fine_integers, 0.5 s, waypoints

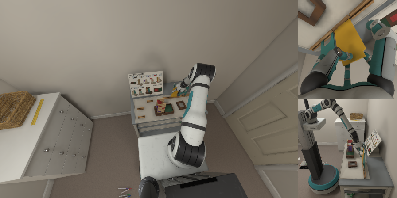R 699 -263 178, 41 0 -91, 91 0 41, 62, tips 0 11 131, 76 -25 146, 31 43 147, -31 43 147, -76 -24 147. Base. Camera 15 174 1050, 57 -9 -82, -15 -99 0
69925,-26277,17817,19848,19938,4266,6205,0,1120,13148,7588,-2483,14642,3136,4283,14677,-3107,4268,14682,-7587,-2421,14656,0,0,0

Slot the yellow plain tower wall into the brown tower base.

69927,-26290,17818,19850,19936,4264,4315,0,1091,13105,7592,-2482,14646,2159,2968,14961,-2166,2989,14963,-7627,-2424,14648,1,2,-2
